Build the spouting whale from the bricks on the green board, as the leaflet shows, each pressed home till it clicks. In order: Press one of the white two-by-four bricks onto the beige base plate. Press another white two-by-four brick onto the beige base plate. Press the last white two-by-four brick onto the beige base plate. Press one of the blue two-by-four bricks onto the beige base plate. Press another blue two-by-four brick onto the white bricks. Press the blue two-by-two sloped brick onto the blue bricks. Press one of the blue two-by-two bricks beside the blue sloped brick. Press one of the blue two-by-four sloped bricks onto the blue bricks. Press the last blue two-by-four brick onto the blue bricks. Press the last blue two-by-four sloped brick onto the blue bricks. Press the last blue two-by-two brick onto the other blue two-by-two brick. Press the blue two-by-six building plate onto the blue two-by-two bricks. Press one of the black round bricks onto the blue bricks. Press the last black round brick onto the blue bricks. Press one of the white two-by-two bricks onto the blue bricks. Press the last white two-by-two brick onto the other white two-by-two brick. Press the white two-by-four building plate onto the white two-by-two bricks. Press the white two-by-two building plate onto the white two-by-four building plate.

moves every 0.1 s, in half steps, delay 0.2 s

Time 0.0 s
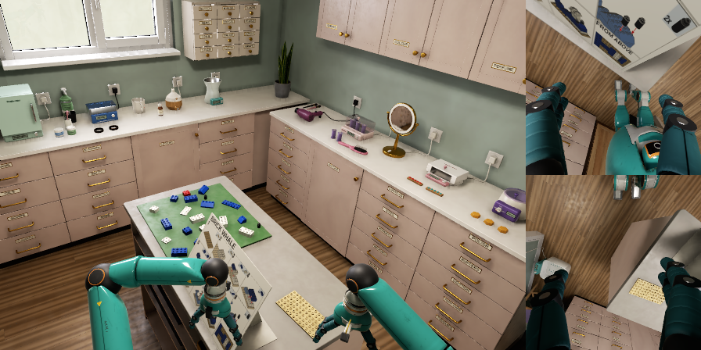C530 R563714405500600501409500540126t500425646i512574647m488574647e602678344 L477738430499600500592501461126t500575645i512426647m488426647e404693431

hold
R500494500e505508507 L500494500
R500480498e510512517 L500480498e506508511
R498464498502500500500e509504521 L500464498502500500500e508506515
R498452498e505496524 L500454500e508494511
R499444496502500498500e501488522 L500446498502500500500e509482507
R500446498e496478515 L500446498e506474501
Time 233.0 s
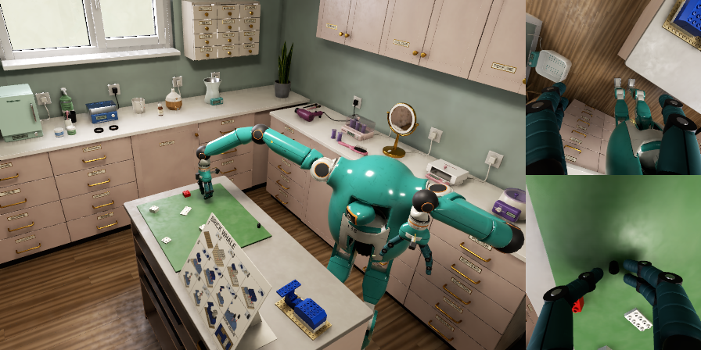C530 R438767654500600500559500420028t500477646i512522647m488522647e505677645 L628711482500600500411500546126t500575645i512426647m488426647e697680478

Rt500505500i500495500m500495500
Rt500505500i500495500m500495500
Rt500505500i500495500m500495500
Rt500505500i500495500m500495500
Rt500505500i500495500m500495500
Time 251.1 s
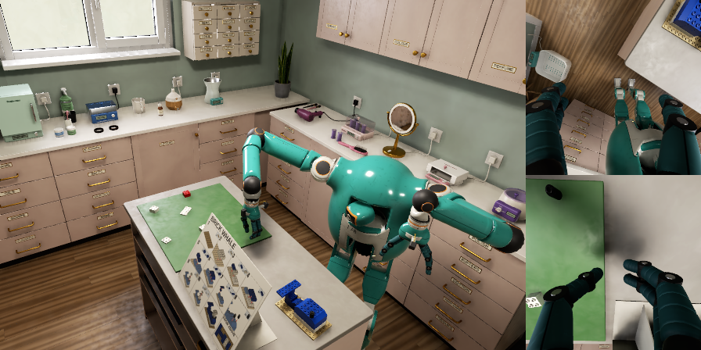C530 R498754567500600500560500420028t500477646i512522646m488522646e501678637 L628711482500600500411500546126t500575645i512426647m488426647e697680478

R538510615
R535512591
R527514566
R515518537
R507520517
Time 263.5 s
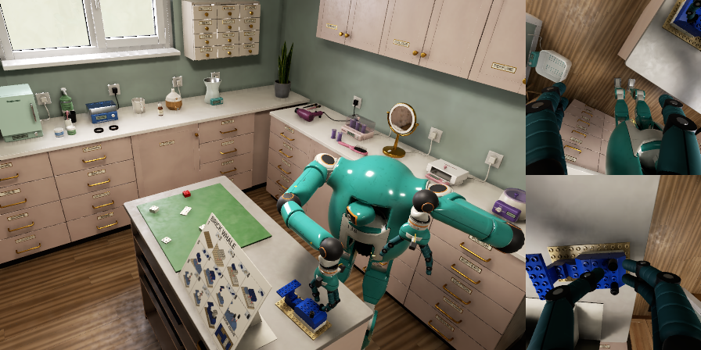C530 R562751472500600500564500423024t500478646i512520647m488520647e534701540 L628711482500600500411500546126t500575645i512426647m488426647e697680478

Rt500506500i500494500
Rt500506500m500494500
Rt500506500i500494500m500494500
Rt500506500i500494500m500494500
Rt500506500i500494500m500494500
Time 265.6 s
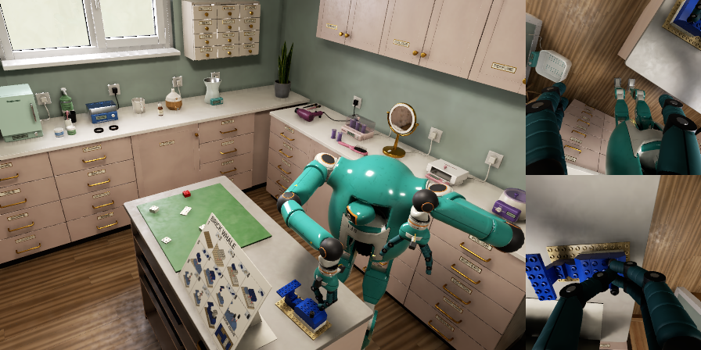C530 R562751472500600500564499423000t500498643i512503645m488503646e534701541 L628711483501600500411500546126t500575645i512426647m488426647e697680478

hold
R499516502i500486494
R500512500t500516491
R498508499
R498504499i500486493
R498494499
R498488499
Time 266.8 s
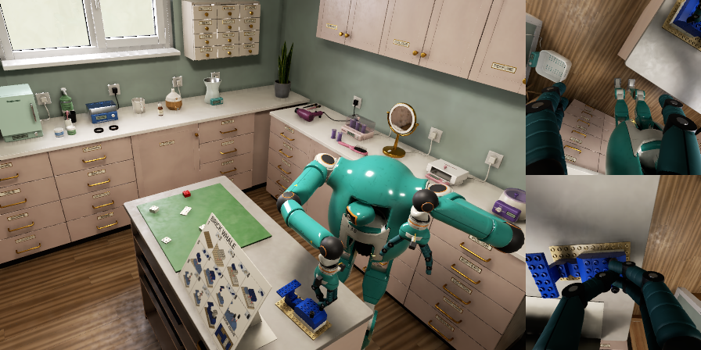C530 R562750472500600500564500423000t500500642i512501645m488502645e534700541 L628711482500600500411500546126t500575645i512426647m488426647e697680478

Ri500487493m500486493
R500500500t500514491i500488493m500487493
Rt500508495i500493496m500492496
Rt500502498i500498499m500497498
Rt500497501i500502501m500502501
Rt500497501i500502501m500502501
R491494510500508500500t500492502i500507502m500507502
R478484522500520500500t500479503i500518503m500517502
R457482543500534500500t500467502i500532502m500531501
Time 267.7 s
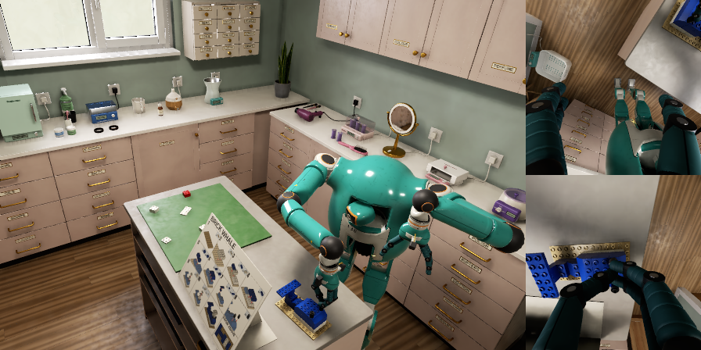C530 R562750472500600500564500423000t500498643i512503646m488503646e534700541 L628711482500600500411500546126t500575645i512426647m488426647e697680478

R436490561500548500500t500474501i500525500m500524500
R423498576500556500500t500481499i500520499m500521499
R416500582500562500500e416504582
R415504586500564500500m500506500e422500590
R416506584501562498500t500499500i500502499
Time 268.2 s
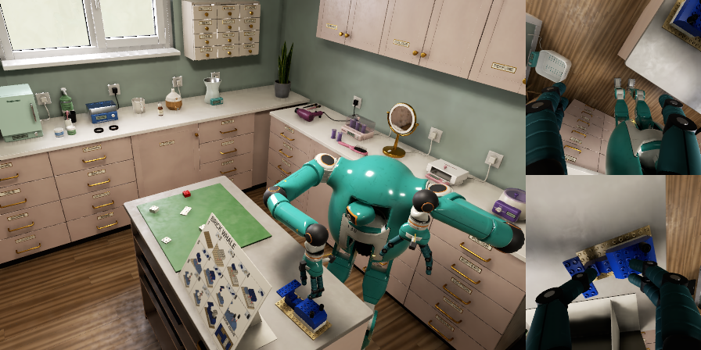C530 R549746485500600499534499406048t500466646i512532647m488531647e519701552 L628711482500600500411500546126t500575645i512426647m488426647e697680478

R416506584501562498500
R414508583500564500500i500499499m500499499
R416508584500564500500i500499500
R416510584502562501500
R416510584502562501500
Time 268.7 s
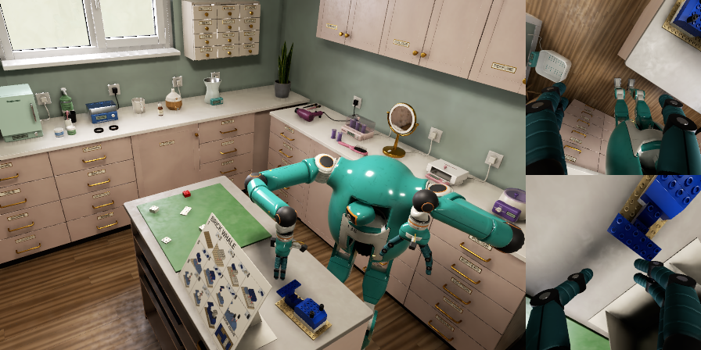C530 R526748508500600498476498403057t500462645i512537646m488537647e501701578 L628711482500600500411500546126t500575645i512426647m488426647e697680478

R416510584500564500500e480474601
R416508582500562500500
R416510584500562500500
R416508582499562502500
R414510583501562503500
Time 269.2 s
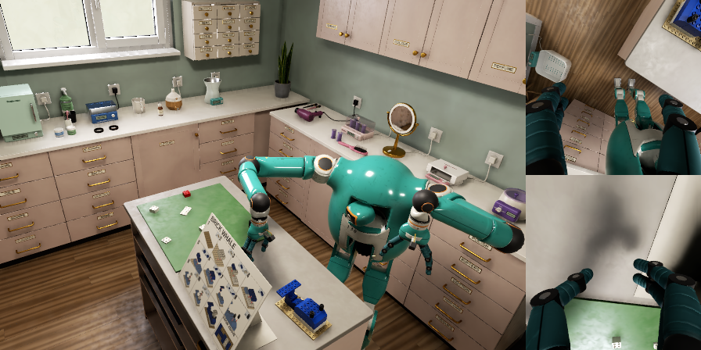C530 R503750531498600498425498433056t500462645i512536647m488536646e494696606 L628711482500600501411500546126t500575645i512426647m488426647e697680478

R416510582502562501500
R416510582500562500500
R414508583499564502500
R414508583501564503500
R416508584501562503500
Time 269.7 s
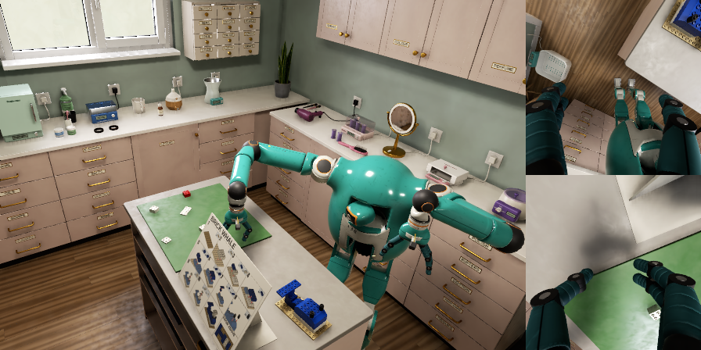C530 R481753553497600499401497486056t500462645i512536647m488536646e497687627 L628711482500600500411500546126t500575645i512426647m488426647e697680478

R414510583499562502500
R416510582500562500500
R416510582502562501500
R429512569501552503500
R447516552501540503500
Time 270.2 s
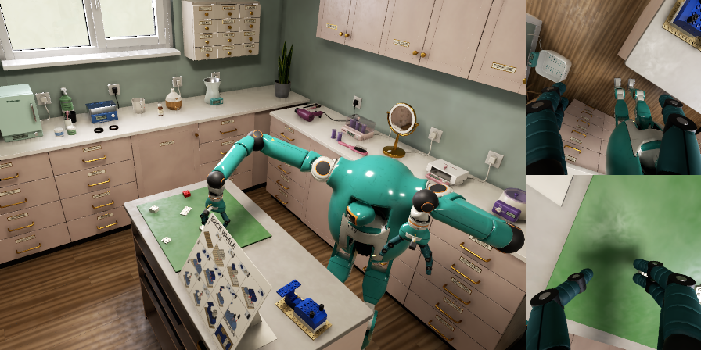C530 R458755576497600501410497544056t500462645i512536647m488536646e501680636 L628711482500600500411500546126t500575645i512426647m488426647e697680478

R466518533502526501500
R484520518502512501500
R494516506
R497506501
hold
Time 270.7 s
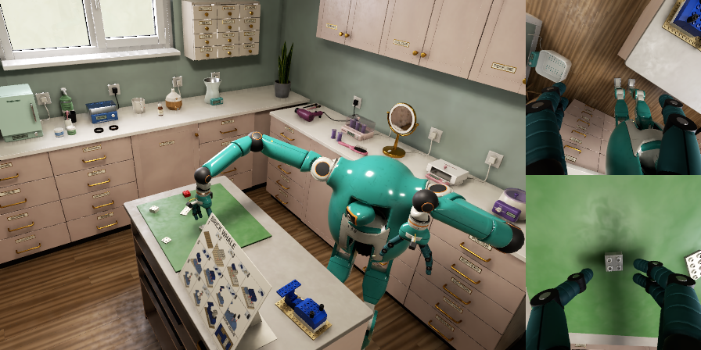C530 R445759589497600503429496570056t500462645i512536647m488536646e500682636 L628711482500600500411500546126t500575645i512426647m488426647e697680478

hold
hold
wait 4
R500524500t500508500i500492500m500492500
R501546503t500512500i500488500m500488500
R501544503t500512500i500488500m500488500
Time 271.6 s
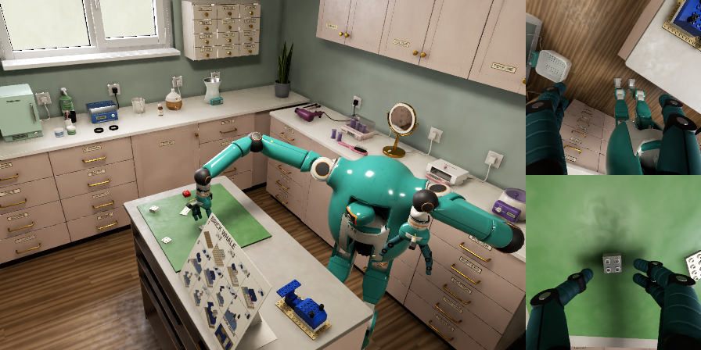C530 R445761589497600504429495570056t500462645i512536647m488536646e500683636 L628711482500600500411500546126t500575645i512426647m488426647e697680478

R499526502t500511500i500488500m500488500
R500512500t500505500i500496500m500496500
Rt500506499i500495499m500495499
Rt500514495i500489496m500490496
Rt500522490i500482493m500483493
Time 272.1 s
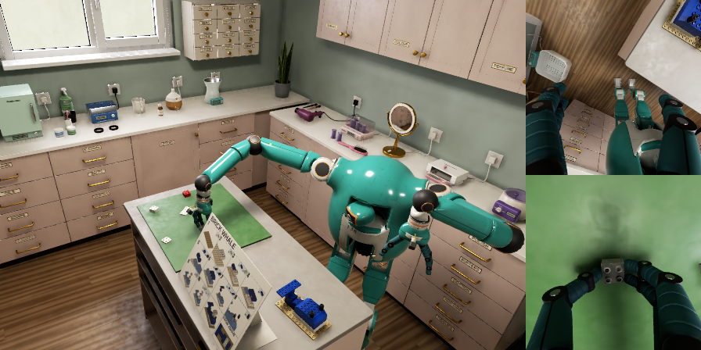C530 R445768590497600504429495570029t500476645i512523647m488523647e499686635 L628711482500600500411500546126t500575645i512426647m488426647e697680478

Rt500522490i500482493m500483494
Rt500523490i500482493m500482494
Rt500522491i500482494
hold
R500496500
R500478500
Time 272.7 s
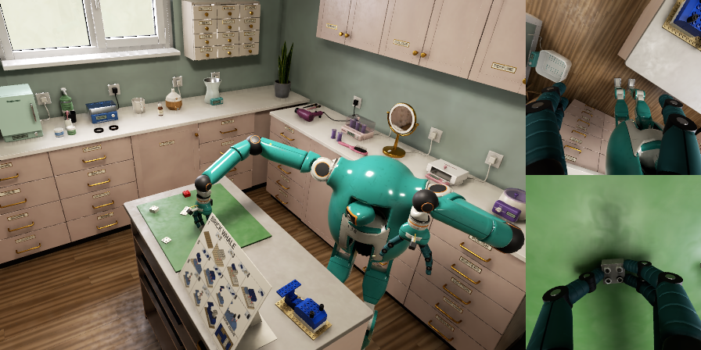C530 R445769590497600504429495570026t500479644i512521646m488521646e499686635 L628711482500600500411500546126t500575645i512426647m488426647e697680478

R504458495
R527448475
R556452451
R577464430500502500500
R591476420
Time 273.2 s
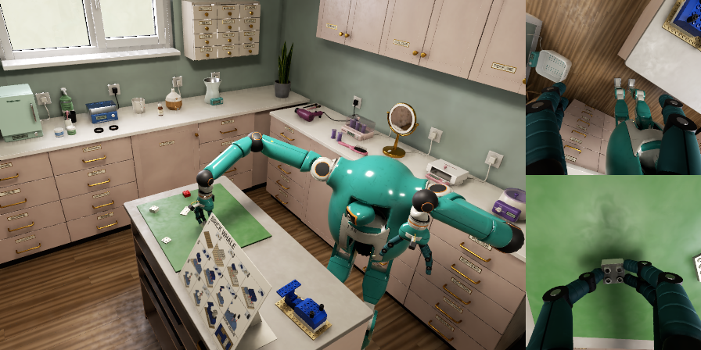C530 R447761588497600504429495570026t500479644i512521646m488521646e500682636 L628711482501600500411500546126t500575645i512426647m488426647e697680478

R597484416
R595484415500502500500e488516473
R595484413e484520459
R595484415501502498500
R595486415501504498500
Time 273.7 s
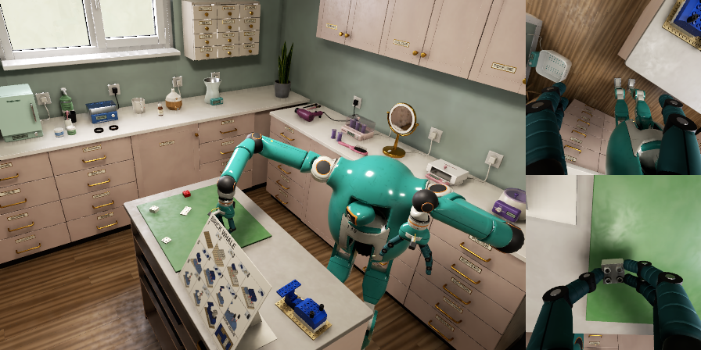C530 R471754567496600504430495571026t500479644i512521646m488521646e499682633 L628711482501600500411500546126t500575645i512426647m488426647e697680478

R595486415
R594484413
R590486411498502499500
R587486408
R586486404501502498500
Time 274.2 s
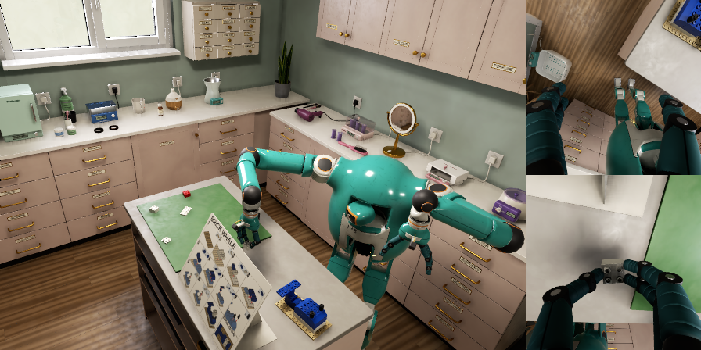C530 R499750541496600504432495573026t500479644i512521646m488521646e495692615 L628711482501600500411500546126t500575645i512426647m488426647e697680478

R584486403501502498500
R580484402500502500500e529510385
R578484401e540502385
R579486399500502500500
R579488399
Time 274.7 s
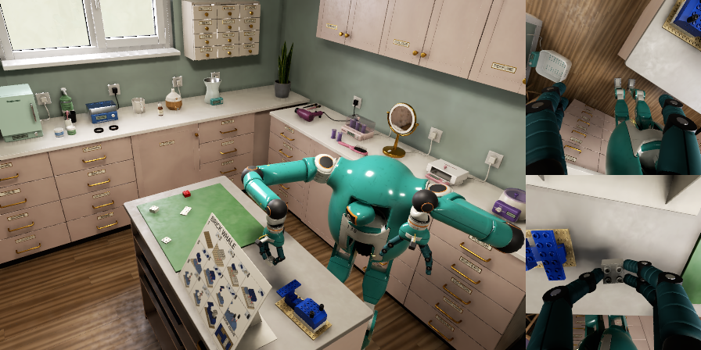C530 R519746517497600504433495574026t500479644i512521646m488521646e498699585 L628711482501600500411500546126t500575645i512426647m488426647e697680478

R580492398498502499500
R579494399
R576498401497502501500
R569502411
R555506429497502501500
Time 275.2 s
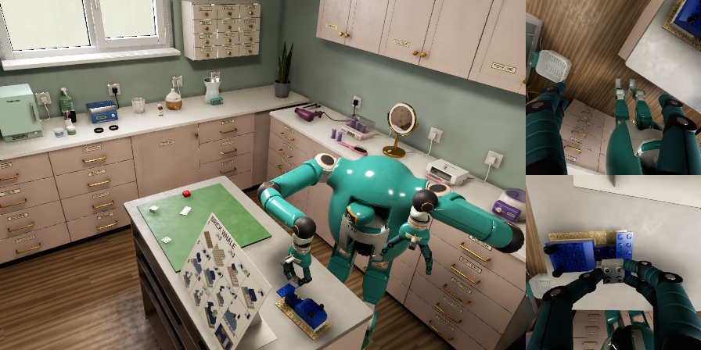C530 R540743489498600504434495575026t500479644i512521646m488521646e515699556 L628711482501600500411500546126t500575645i512426647m488426647e697680478

R539510450
R525512468
R512512483
R504514493500500500500
R501512498
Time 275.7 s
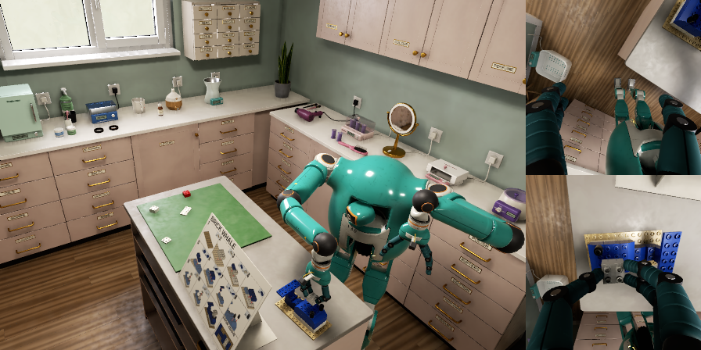C530 R554745472497600504435495576026t500479644i512521646m488521646e534698541 L628711482501600500411500546126t500575645i512426647m488426647e697680478

R498508499
hold
R500502500
hold
hold
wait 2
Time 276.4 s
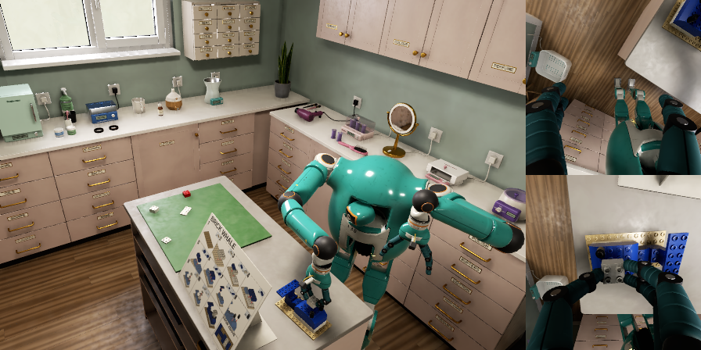C530 R555747471497600504435495576026t500479644i512521646m488521646e535699540 L628711482500600500411500546126t500575645i512426647m488426647e697680478

hold
R498504506
R496508511e484500510
R497516510
R499522502
R500522500
R500516500
R500510500
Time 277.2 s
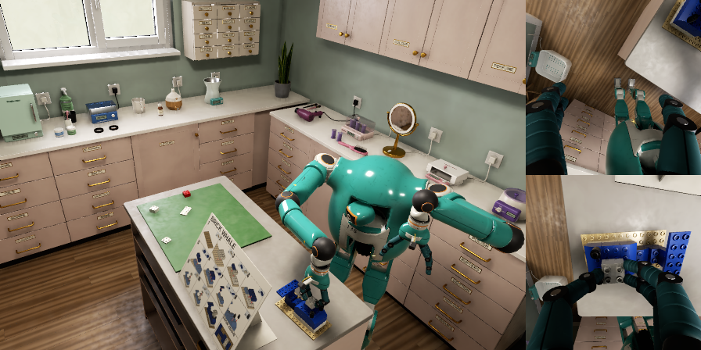C530 R554751473497600504435495576026t500479644i512521646m488521646e533701541 L628711482500600500411500546126t500575645i512426647m488426647e697680478

R500508500
R500508500
R500510500
R502512501
R502518501
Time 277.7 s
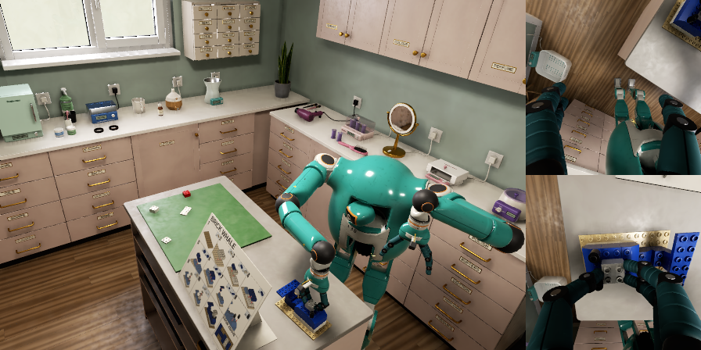C530 R554754473497600504435495576026t500479644i512521646m488521646e533702541 L628711482500600500411500546126t500575645i512426647m488426647e697680478

R499522502502500501500
R499524502
hold
hold
R499520502
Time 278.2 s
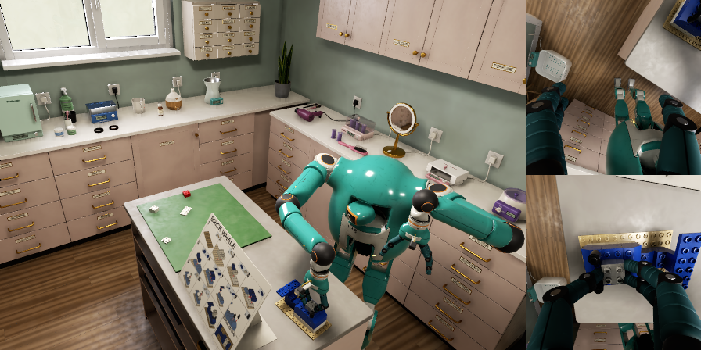C530 R554755473496600504435495576025t500479644i512521646m488521645e533703541 L628711482500600500411500546126t500575645i512426647m488426647e697680478

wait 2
R499512502t500511497i500490498m500491498
R500506500t500499500i500499500m500499500
R500502500500500500500t500499500i500501500m500501500
R500498500t500497500i500503500m500502500
R500494500t500497500i500503500m500503500
R500492500t500492500i500508500m500508500
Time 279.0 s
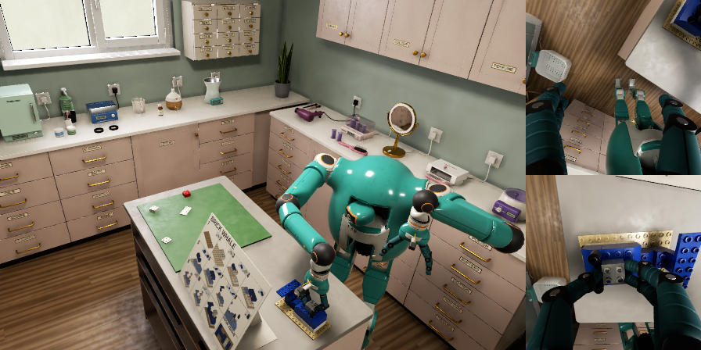C530 R554755473496600504435495576028t500477644i512523646m488523646e533703541 L628711482501600501411500546126t500575645i512426647m488426647e697680478

R500482500t500492501
R500470500i500506500
R500460500
R500462500m500502500
R500476500t500499500
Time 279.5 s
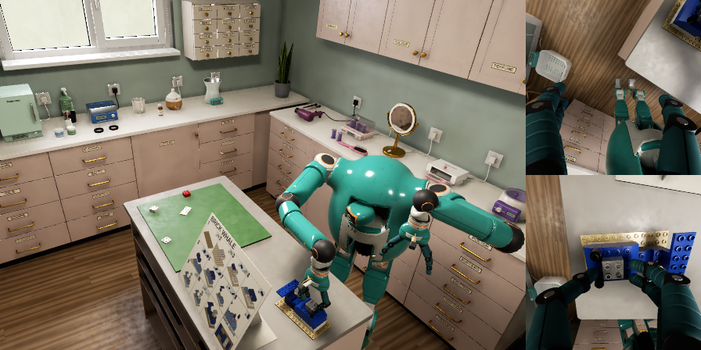C530 R554751473496600504435495576045t500469645i512530646m488530646e533701541 L628711482500600500411500546126t500575645i512426647m488426647e697680478

hold
hold
hold
B499499501
B496495505
B492490510
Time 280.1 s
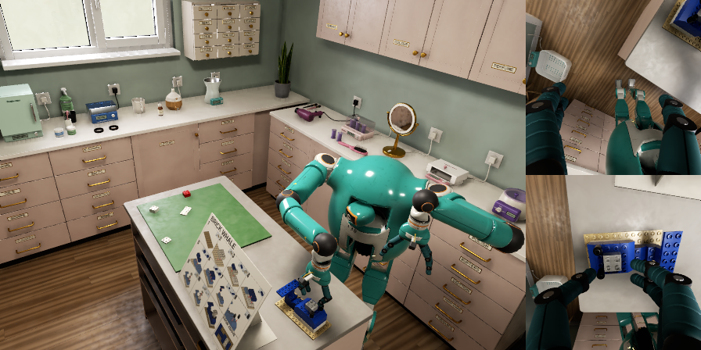C530 R554746473497600504435495576047t500467645i512532646m488532646e533698541 L628711482500600500411500546126t500575645i512426647m488426647e697680478

B487485516
B483481521
B480477525
B477472529
B475469532
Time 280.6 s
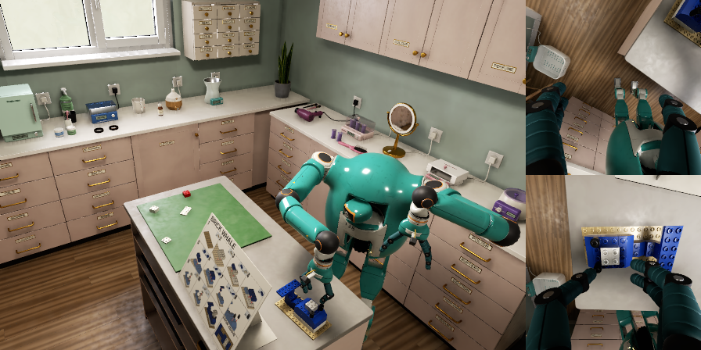C530 R556746477496600504432495573048t500467645i512532646m488532646e532698544 L630711489500600501409500542126t500575645i512426647m488426647e699680488

B472466535
B471464538
B469462540
B469462540
B469462540
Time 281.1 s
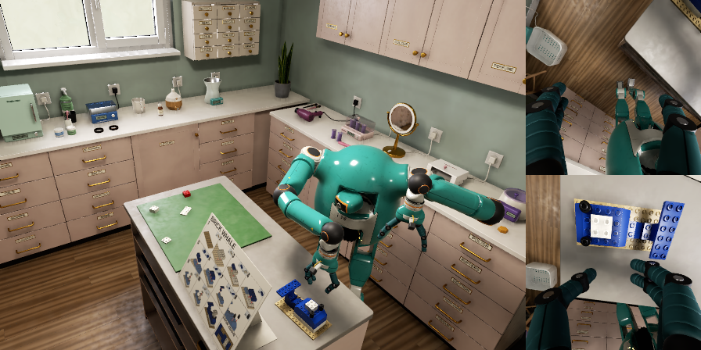C530 R562746487496600503424495565048t500467645i512532646m488532646e530698552 L633711507500600501405500531126t500575645i512426647m488426647e702680518

B469462540
B470464538
B472466536
B474468534
B477472530
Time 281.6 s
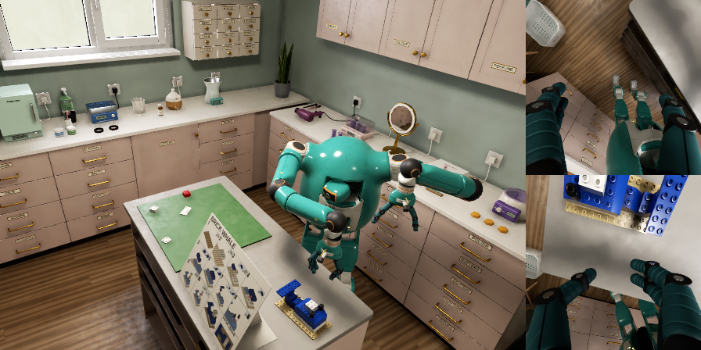C530 R567746503495600503415495552048t500467645i512532646m488532646e526698561 L634711535500600500401500515126t500575645i512426647m488426647e701680553

B480476525
B483481521
B487485517
B491489512
B495494506
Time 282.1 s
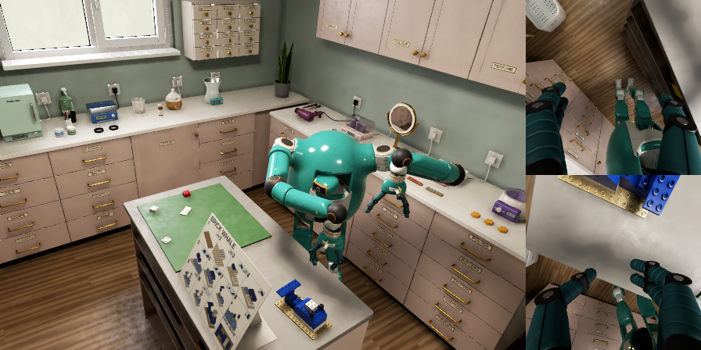C530 R569746513495600502410495543048t500467645i512532646m488532646e522698567 L633711552500600500400500505126t500575645i512426647m488426647e697680578

hold
hold
hold
hold
hold
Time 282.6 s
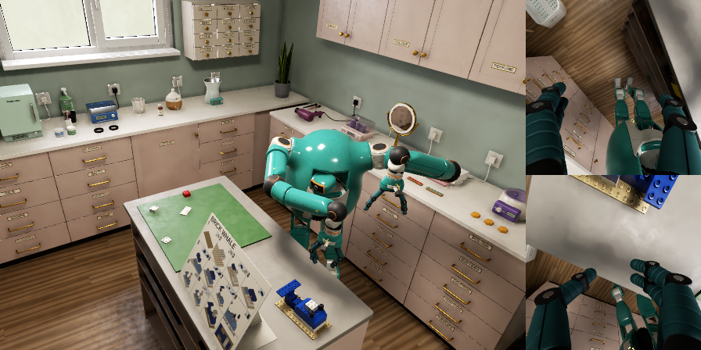C530 R570746516495600502409495540048t500467645i512532646m488532646e521698568 L632711556500600500400500502126t500575645i512426647m488426647e696680583

hold
hold
hold
R482500510t500496500i500505500m500504500
R458500524
R433500535i500504500
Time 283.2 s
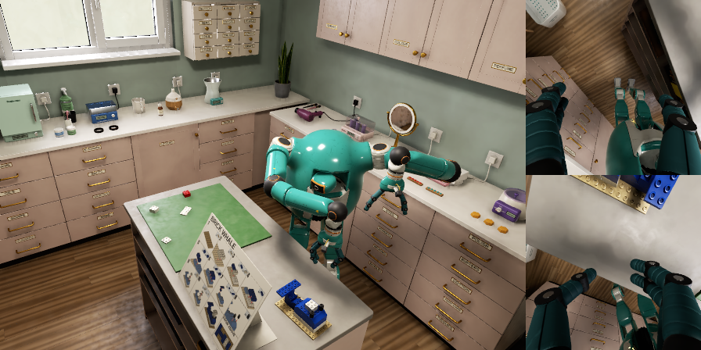C530 R570746516495600502409495540048t500467645i512532646m488532646e521698568 L632711556500600501400500502126t500575645i512426647m488426647e696680583

R416500547
R399500556
R392502560e381490549
R388504562e384476560
R387504563503498500500e391480570
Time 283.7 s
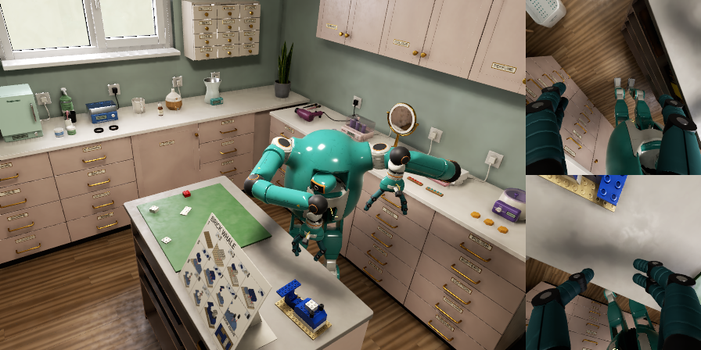C530 R551746526495600501409495541055t500463645i512536646m488536646e498702574 L632711556500600501400500502126t500575645i512426647m488426647e696680583

R390504563
R390508563
R388508562
R388506562
R390506563
